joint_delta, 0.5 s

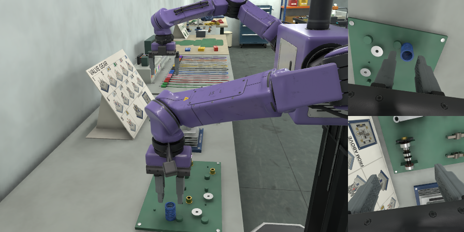R joints 130 40 48 87 -31 -95 -26, 555 -254 189, 0 0 -100, -100 3 0, 94. L joints 143 69 22 108 -54 -83 -42, 457 400 64, 0 -1 -100, 100 -3 0, 34. Torso joints 700. Base. Camera 379 941 496, 11 -91 -39, -99 -11 -3

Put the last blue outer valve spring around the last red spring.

R500500500499500500500500 L458486504488477545486500 B500500500
